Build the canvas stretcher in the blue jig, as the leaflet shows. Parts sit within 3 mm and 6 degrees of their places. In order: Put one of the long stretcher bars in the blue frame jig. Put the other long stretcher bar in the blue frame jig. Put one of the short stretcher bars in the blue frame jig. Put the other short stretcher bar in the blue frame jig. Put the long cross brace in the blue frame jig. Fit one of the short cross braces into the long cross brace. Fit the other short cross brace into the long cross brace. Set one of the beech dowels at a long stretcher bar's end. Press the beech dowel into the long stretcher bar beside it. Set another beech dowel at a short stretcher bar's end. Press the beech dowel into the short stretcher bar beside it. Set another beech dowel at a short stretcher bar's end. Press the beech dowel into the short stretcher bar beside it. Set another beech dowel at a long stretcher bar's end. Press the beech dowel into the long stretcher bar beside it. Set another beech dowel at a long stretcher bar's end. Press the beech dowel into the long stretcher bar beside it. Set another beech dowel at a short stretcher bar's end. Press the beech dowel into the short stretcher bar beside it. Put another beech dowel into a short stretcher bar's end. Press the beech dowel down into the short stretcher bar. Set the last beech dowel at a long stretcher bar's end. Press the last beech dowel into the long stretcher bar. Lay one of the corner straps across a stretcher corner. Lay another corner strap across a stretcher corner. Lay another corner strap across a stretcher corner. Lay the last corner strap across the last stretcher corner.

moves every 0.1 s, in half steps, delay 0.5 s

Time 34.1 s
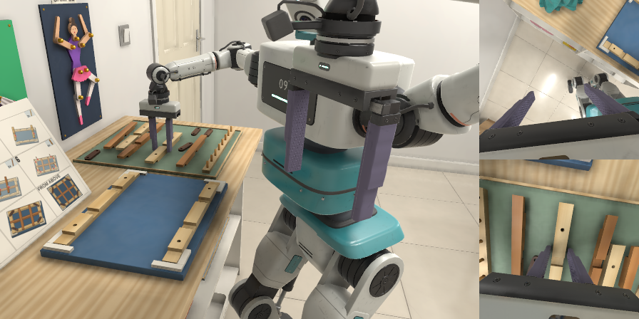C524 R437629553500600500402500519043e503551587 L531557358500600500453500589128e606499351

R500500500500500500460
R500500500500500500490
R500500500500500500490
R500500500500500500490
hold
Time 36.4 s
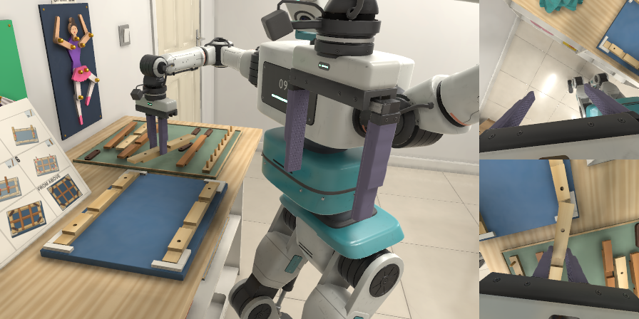C524 R441617519500600501418500557031e485548580 L531557358500600500453500589128e606499351

R498500390498534500500
R494500390498534502500
R492498389498534502500e454490397
R492498391500534500500e462492396
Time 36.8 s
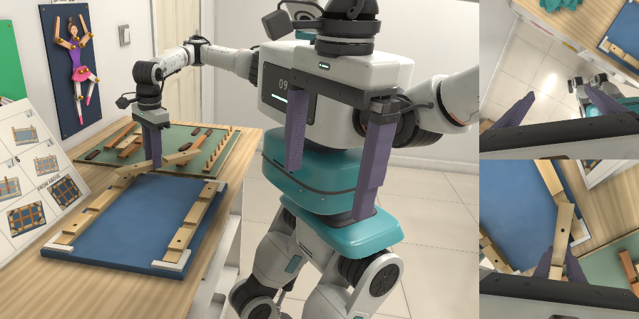C524 R442617494500600501435499576031e465544565 L531557358500600500453500589128e606499351

R489500393500536500500e471496392
R487500392498536502500e481498395
R485500392498534502500e489498395
R485500392498534500500
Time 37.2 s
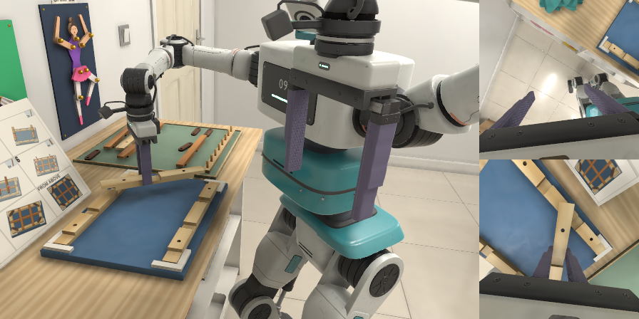C524 R442617470500600500458500591031e451543544 L531557358500600500454500589128e606499351

R483500394498534502500
R482500402500530502500
R484504416500526502500
R487512441498520502500
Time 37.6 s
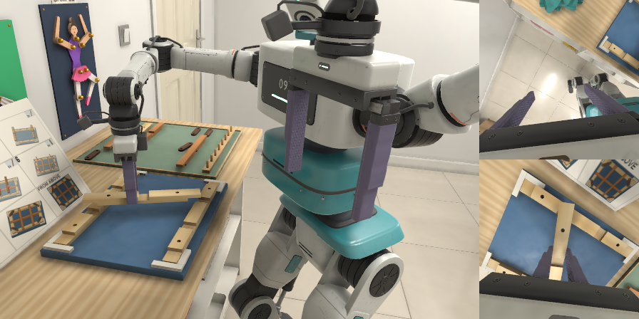C524 R439617443500600501487500599031e444541514 L531557358500600500453500589128e606499351

R490518464498514502500
R494514485
hold
hold
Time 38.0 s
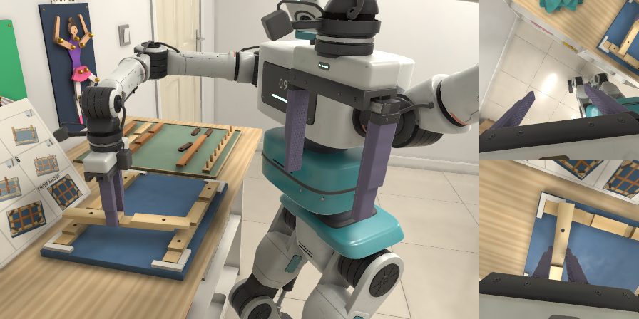C524 R436617423501600501508499600031e445542497 L531557358500600500453500589128e606499351

hold
hold
R497506495499500496500
R495512493499500494500
